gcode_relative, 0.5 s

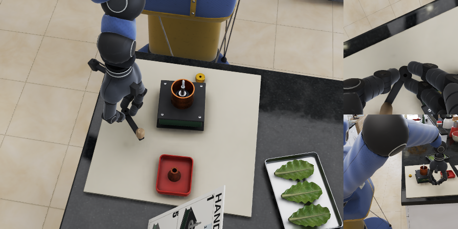R 691 -65 80, 0 -1 -100, -89 46 -1, 9, tips 0 -13 176, 15 20 178, -15 17 178. Camera 1299 131 1122, -51 -6 -86, -15 99 2

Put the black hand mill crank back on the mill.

G91 G1 X-40.1 Y78.2 Z77.5 A0.3 B-0.4 C-28.0 S0.0
M100 (thumb) 0.0 4.9 -1.5
M100 (index) 0.0 -3.5 -1.0
M100 (middle) 0.0 -3.5 -1.8
